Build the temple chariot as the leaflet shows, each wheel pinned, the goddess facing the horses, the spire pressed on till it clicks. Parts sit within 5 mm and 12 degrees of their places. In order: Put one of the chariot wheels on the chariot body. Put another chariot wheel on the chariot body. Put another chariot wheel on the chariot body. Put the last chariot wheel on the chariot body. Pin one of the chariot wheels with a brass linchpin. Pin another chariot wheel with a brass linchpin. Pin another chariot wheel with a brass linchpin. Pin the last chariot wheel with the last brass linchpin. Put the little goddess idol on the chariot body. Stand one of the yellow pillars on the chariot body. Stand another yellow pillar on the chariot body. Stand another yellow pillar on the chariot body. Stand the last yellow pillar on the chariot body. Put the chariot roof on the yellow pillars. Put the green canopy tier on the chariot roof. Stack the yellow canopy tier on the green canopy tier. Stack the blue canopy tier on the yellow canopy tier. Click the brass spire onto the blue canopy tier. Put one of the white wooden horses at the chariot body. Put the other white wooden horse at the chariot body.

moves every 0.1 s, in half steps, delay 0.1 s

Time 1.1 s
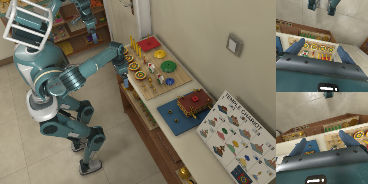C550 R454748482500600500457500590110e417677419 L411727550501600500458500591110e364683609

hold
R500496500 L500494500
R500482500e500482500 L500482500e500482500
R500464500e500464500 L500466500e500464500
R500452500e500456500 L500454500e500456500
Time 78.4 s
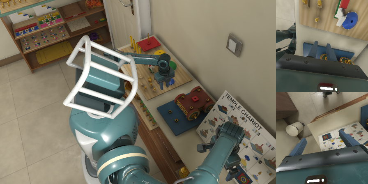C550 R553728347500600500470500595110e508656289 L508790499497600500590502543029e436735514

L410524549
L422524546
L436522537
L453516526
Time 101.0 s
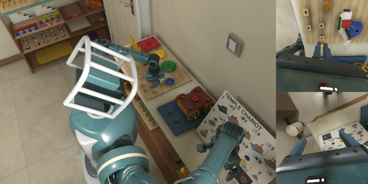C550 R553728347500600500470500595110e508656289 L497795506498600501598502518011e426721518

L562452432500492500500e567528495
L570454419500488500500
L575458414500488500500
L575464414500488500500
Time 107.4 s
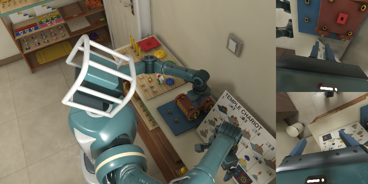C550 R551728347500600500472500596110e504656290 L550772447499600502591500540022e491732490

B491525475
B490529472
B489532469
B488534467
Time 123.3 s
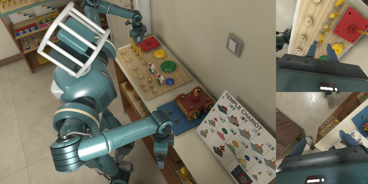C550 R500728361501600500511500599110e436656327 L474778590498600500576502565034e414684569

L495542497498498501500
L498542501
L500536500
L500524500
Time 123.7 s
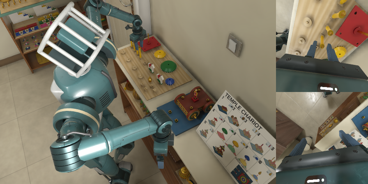C550 R500728361501600500511500599110e436656327 L473787590497600499576503565034e417687570

L500516500
L500512500
hold
L500502500
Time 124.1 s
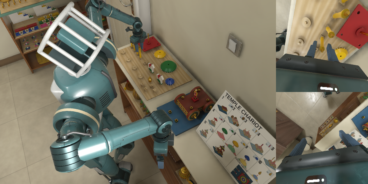C550 R500728361501600500511500599110e436656327 L473791590498600499576502565034e418688571

L500500500500500500474
hold
hold
hold
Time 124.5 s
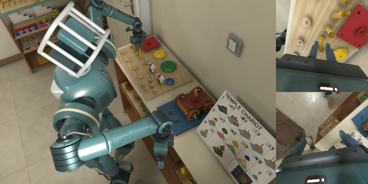C550 R500728361501600500511500599110e436656327 L473791590498600499576502565021e419689571

hold
hold
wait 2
L500482500
L500466500
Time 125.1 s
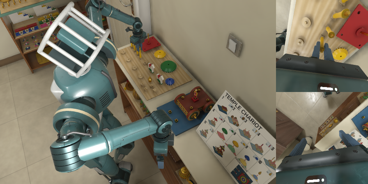C550 R500728361501600500511500599110e436656327 L473791590498600499576502565014e419689571

L505468494
L517478487
L538482474
L561480459
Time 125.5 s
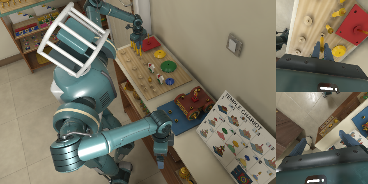C550 R500728361501600500511500599110e436656327 L475785589498600499576502565014e417687570

L581478443
L591476434e548544513
L594476429498500501500
L592474428
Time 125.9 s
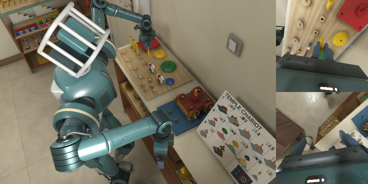C550 R500728361501600500511500599110e436656327 L491780578497600500576502565014e425692572

L590474424500504500500
L590476422500508500500
L587478419500514500500
L582478418500520500500
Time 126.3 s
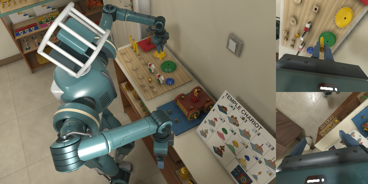C550 R500728361501600500511500599110e436656327 L511774561497600500578503563014e440705573

L580478417499524498500
L579480413499526498500
L576480409500526500500e595536454
L575480406500526500500e595526446
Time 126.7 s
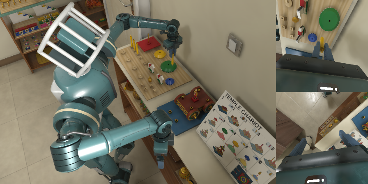C550 R500728361501600500511500599110e436656327 L529769543497600500587502549014e459717568

L570482405501526498500e587516442
L567484401501526498500e585514434
L565484400499526498500
L562486399500526500500
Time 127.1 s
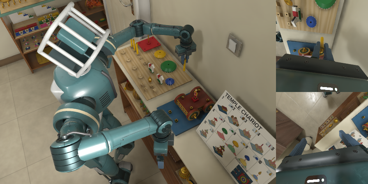C550 R500728361501600500511500599110e436656327 L545765522498600501595502531014e479721554

L560488397500526500500
L557490394499526498500
L552492393499524498500
L549494390499524498500
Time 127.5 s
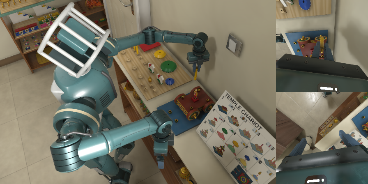C550 R500728361501600500511500599110e436656327 L558762500498600502599502511014e495721536

L544502394501524498500
L535508407501520498500
L523514429
L515516450500504500500
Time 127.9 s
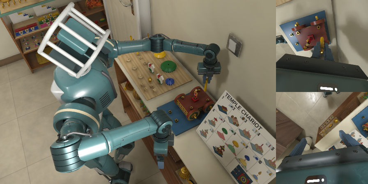C550 R500728361501600500511500599110e436656327 L568762477499600503600502494014e505719514

L508516471
L506510484
L502504493
hold
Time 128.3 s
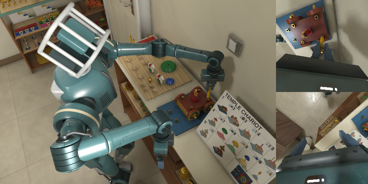C550 R500728361501600500511500599110e436656327 L570765470499600503600502492014e506718505

L500500500
hold
hold
L501504502
L501510502
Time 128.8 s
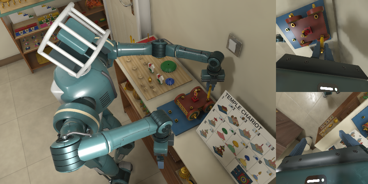C550 R500728361501600500511500599110e436656327 L570765469499600503600501492014e506718505

L501512502
L501512502
L501510502
L500510500
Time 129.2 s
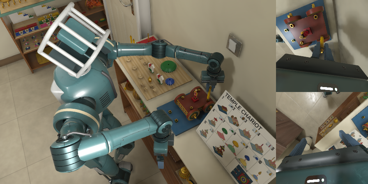C550 R500728361501600500511500599110e436656327 L571768470499600503600502492014e506719505

L500512500
L500512500
L500510500
L500510500
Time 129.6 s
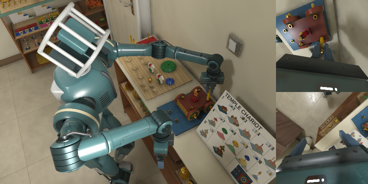C550 R500728361501600500511500599110e436656327 L571770470499600503600502492014e506721505

hold
hold
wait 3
L500502500498500501515
hold
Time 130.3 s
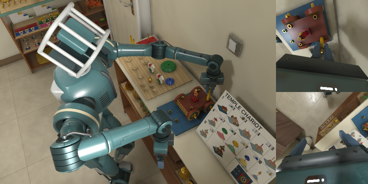C550 R500728361501600500511500599110e436656327 L571771470499600503600501492014e506721505

hold
hold
L500488500
L500464500
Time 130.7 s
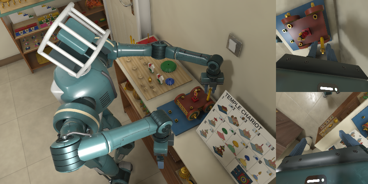C550 R500728361501600500511500599110e436656327 L571771470499600502600502492029e506721505

L502448499e504468501
L502446499
L498456507
L495472520
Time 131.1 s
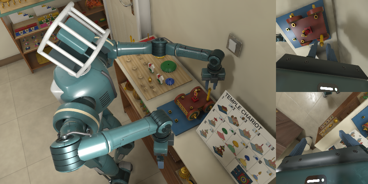C550 R500728361501600500511500599110e436656327 L571762470499600502600501493029e506716506

L487484548
L475492578
L462500600502500499500
L455504611
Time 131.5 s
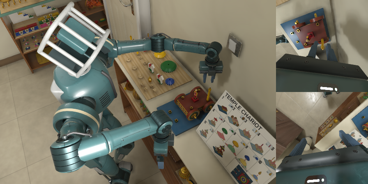C550 R500728361501600500511500599110e436656327 L568757480499600502600501493029e504716516

L450508614500500500505
L447510613e442506602
L444512610500498500500
L440514609500494500500
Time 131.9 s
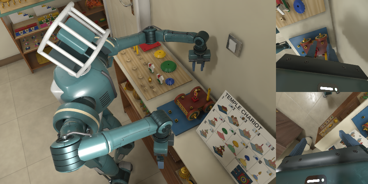C550 R500728361501600500511500599110e436656327 L557759504499600502600501493034e493720539

L437514608500488500500
L434514604501482502500
L432516603501476502500
L429516602500474500500
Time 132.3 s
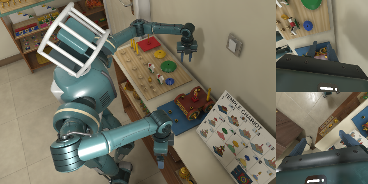C550 R500728361501600500511500599110e436656327 L543762527499600502600501501034e476720557

L426516598498476501500
L424516597499476502500
L423518595501474502500
L420518592500474500500
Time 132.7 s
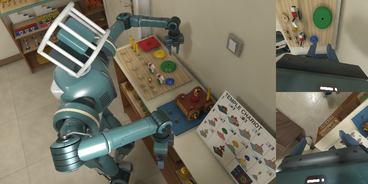C550 R500728361501600500511500599110e436656327 L527766549498600501598501520034e455714569

L418518590500476500500
L413518590500476500500
L412520586500476500500e421446502
L410520584500474500500e426454496
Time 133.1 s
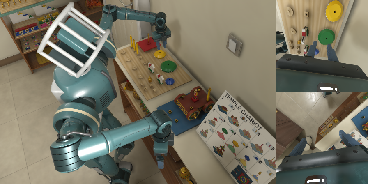C550 R500728361501600500511500599110e436656327 L509770569498600501592501538034e436701574

L411520580498474501500
L406520579499476502500
L407520575501478502500
L411518567500478500500
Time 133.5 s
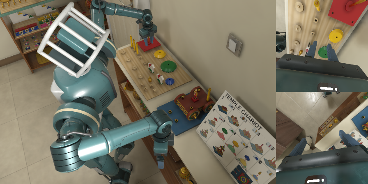C550 R500728361501600500511500599110e436656327 L488775586498600499583502555034e421691572

L424516555500484500500
L442514544500492500500
L461510530
L478506517
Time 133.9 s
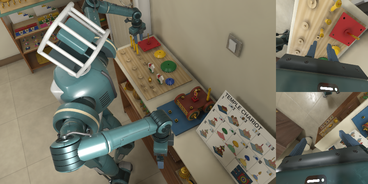C550 R500728361501600500511500599110e436656327 L472778598498600499576502565034e413687570

L488502508
hold
hold
hold
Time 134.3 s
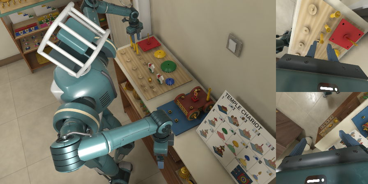C550 R500728361501600500511500599110e436656327 L468779601498600499576502565034e412687569

hold
hold
L502502499
hold
L500500500
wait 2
L498520499502498499500
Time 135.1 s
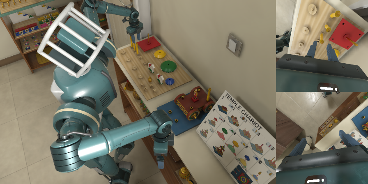C550 R500728361501600500511500599110e436656327 L469779601498600499576502565034e412687569

L496542499
L496548499500498500500
L498540501
L500530500
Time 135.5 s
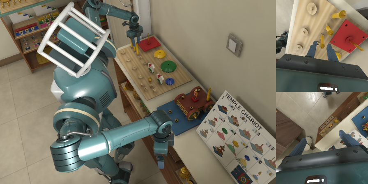C550 R500728361501600500511500599110e436656327 L468787600498600499575502566034e414689570

L500520500
hold
hold
L500500500500500500474
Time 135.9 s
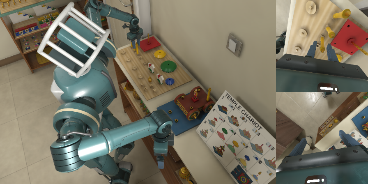C550 R500728361501600500511500599110e436656327 L468791600498600499575502566034e416690571

hold
hold
hold
hold
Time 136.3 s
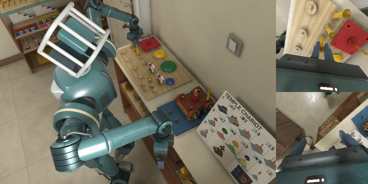C550 R500728361501600500511500599110e436656327 L468791600498600499575502566015e416690571

hold
hold
hold
L500482500
L499464498
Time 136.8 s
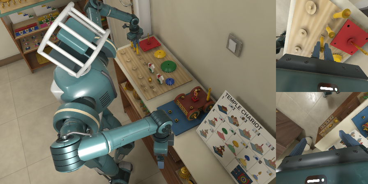C550 R500728361501600500511500599110e436656327 L468791601498600500576502566014e416690571

L501466489501500502500
L504478478
L509484452498504501500
L515484423494508500500
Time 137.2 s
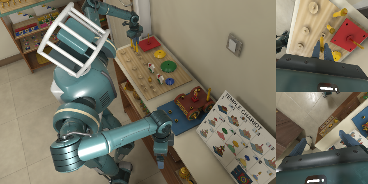C550 R500728361501600500511500599110e436656327 L468784598498600500575502566014e413687570

L521482398488516501500
L524482383484524503500e500502500
L527482378484528503500e503510503
L531480377484530503500
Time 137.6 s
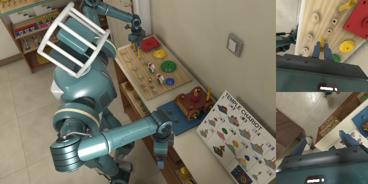C550 R500728361501600500511500599110e436656327 L473781578496600493583507556014e412685569

L535480377486532502500
L538482379488532501500
L542482380490530501500
L545482381490530501500
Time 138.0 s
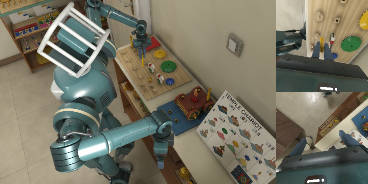C550 R500728361501600500511500599110e436656327 L480776552493599485593512535014e417689571

L546482387492532500500
L552482385495532497500
L555484388497532497500
L558484392499532496500
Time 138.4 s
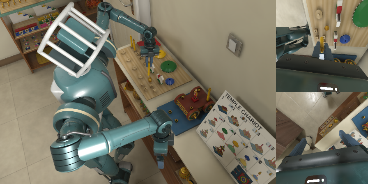C550 R500728361501600500511500599110e436656327 L491772526489598482598513511014e434700574

L561484395501532496500
L564486396501532496500e627566449
L568486397503532495500
L573486398504532493500
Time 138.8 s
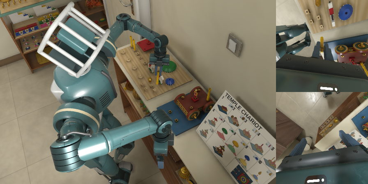C550 R500728361501600500511500599110e436656327 L504769503487598485599511487014e460717567

L576488401506530492500
L579488404507530490500
L581490406509530489500
L584492409509530487500
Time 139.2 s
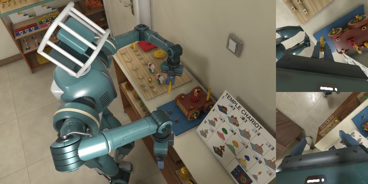C550 R500728361501600500511500599110e436656327 L521766482490599493593507464014e485725547

L586496415509528487500e565484400
L579500427509522489500
L565504444506514492500
L549508461501508496500
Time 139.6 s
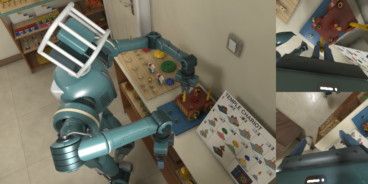C550 R500728361501600500511500599110e436656327 L539764464497600502585504447014e500722525

L531508477
L517504487499500498500
L507502496
hold
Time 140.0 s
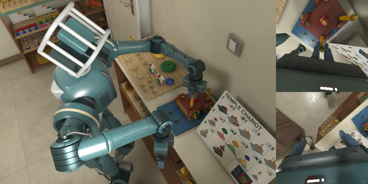C550 R500728361501600500511500599110e436656327 L547766458499600503583502444014e503721517

hold
L500500500
hold
L499502498
L498506499
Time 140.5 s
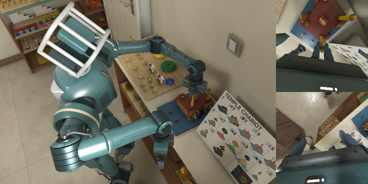C550 R500728361501600500511500599110e436656327 L547766458500600503583502444014e503721517

L496510499498500501500
L496510501
L498510501
L500512500
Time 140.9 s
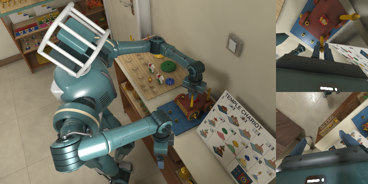C550 R500728361501600500511500599110e436656327 L546767457499600502583502444014e503722517

L500512500
L500512500
L500510500
L500510500
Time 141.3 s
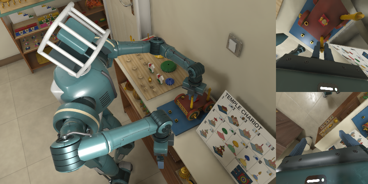C550 R500728361501600500511500599110e436656327 L546770457499600502583502444014e503724517

L500506500
hold
L500502500
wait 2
L500502500500500500515
hold
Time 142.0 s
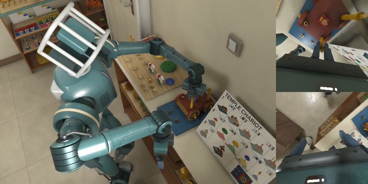C550 R500728361501600500511500599110e436656327 L546771457499600502583502444014e503724517

hold
hold
L500486500
L500466500
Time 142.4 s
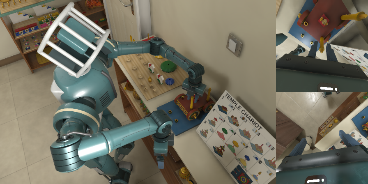C550 R500728361501600500511500599110e436656327 L546771457499600503583502444029e503724517

L499450498
L499446498
L500454506
L498466521
